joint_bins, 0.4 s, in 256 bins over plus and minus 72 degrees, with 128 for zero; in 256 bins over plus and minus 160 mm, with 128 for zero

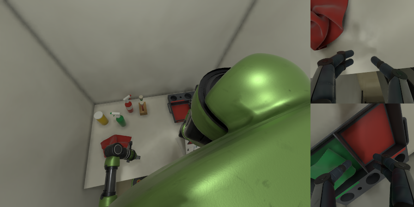R joints 63 12 81 -24 -88 -96, 288 -643 916, 25 11 -96, 80 54 26, 50, tips 0 -34 145, 12 33 146, -12 33 146. L joints -34 -14 104 37 -96 82, 276 18 892, 2 3 -100, -69 -72 -4, 40, tips 0 29 146, 12 -28 147, -12 -28 147. Torso joints 789. Base. Head -38 57. Camera 87 -46 1781, 42 -33 -84, -62 -78 0

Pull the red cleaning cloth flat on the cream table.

108 106 151 140 108 199 101 128 128 128 128 128 128 128 128 128 131 132 126 102 113 80 81 128 128 128 128 128 128 128 128 128 128 128 128 128 128 128
